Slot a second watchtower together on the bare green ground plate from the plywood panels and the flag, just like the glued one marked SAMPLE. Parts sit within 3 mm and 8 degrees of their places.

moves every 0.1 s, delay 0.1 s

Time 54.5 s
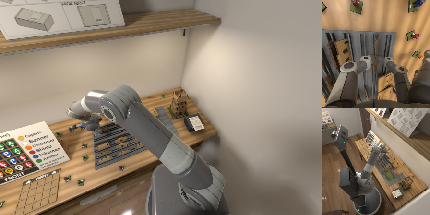C550 R385688354494599514461485591002t500486676i530624657m500512679r470624657e467568310

R500498500t500511494i500493506m500481490r500493506
R500489500t500513494i500493506m500479490r500493506e505496502
R503478500500501500500t500513494i500492506m500478490r500492506
R516469500500507500500i500492506m500479490r500492506
R530466500500514500500i500492506r500492506
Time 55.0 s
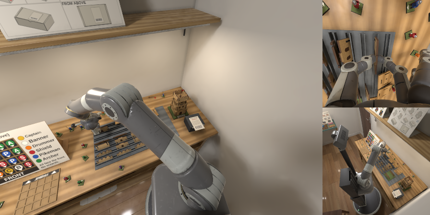C550 R386683354494599514462485591000t500488676i530617663m500511678r470617663e469566310

R544474501499520500500i500492505r500492505
R553485501498525500500i500492505r500492505
R558491501498528500500i500492505r500492505
R558491500498528500500i500492505r500492505
R558491501499527499500
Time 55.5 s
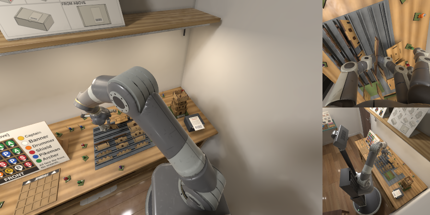C550 R407671354498599514496486599000t500488676i530606671m500511678r470606671e483548304

R558492502499527499500
R558492501498528500500
R558491501498528500500
R558491501498527499500
R557492501498527499500
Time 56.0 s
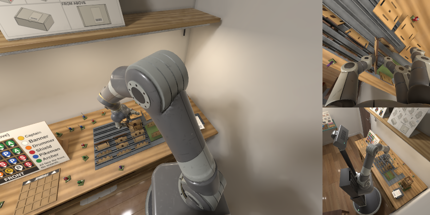C550 R442666355504599511552489585000t500488676i530599675m500511678r470599675e498536297

R556492501498527499500
R555493501499526499500
R548499501499522500500
R537506501499518500500
R521513501499511499500
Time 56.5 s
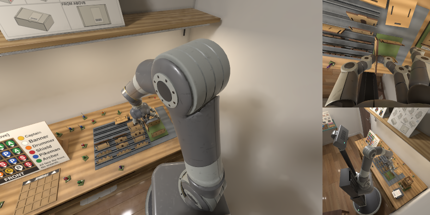C550 R472662355507600505586491551000t500488676i530599675m500511678r470599675e511529291

R508516501
R502510500
R501503499
hold
hold
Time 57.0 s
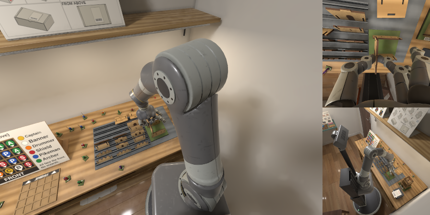C550 R478668355508600504590491542000t500488676i530599675m500511678r470599675e511530293

R499500501
R499501501
R500502501500500499500
R500502501
R500503501
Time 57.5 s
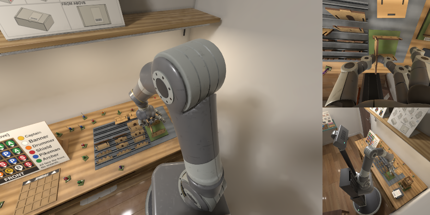C550 R478668356509600504590490542000t500488676i530599675m500511678r470599675e510530293

R500504501
R500505500
R500506500
R500506500
R500505500
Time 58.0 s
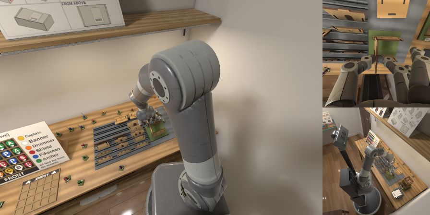C550 R478671356509599504590490542000t500488676i530599675m500511678r470599675e508531295

R500505500
R500505499
R500505500
R501506500
R501506500
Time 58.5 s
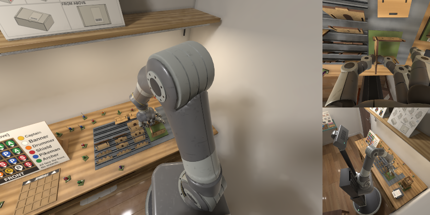C550 R478674356509599504590490542000t500488676i530599675m500511678r470599675e507532296

R500505500
R500505500
R500505500
R500505500
R500505499
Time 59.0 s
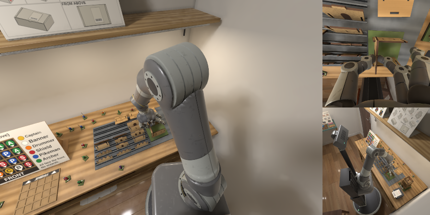C550 R478677356509599504590490542000t500488676i530599675m500511678r470599675e506533298

R500506499
R500506500
R500505500
R500505500
R500505500
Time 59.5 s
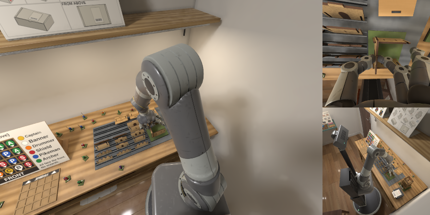C550 R478680356509599504590490542000t500488676i530599675m500511678r470599675e504535300

R500505500
R500506500
R501506500
R500505500
R500504500
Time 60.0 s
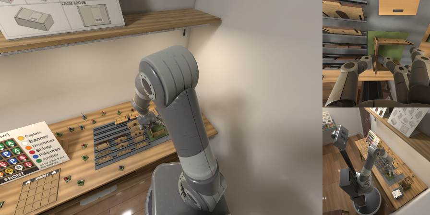C550 R478683356509599503590490542000t500488676i530599675m500511678r470599675e503536302

R500503500
R500502500
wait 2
Rt500506497m500489495
Rt500499500m500499500
Rt500498500m500501500
Rt500497500m500503500
Rt500497500m500503500
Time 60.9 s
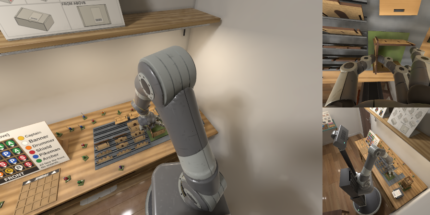C550 R478685356509599504590490542002t500487676i530599675m500512678r470599675e502537302

Rt500494500i500507496m500506500r500507496
Ri500514491r500514491
Ri500519487m500503500r500515491
Ri500517488r500514490
Rt500499500i500512491r500513490
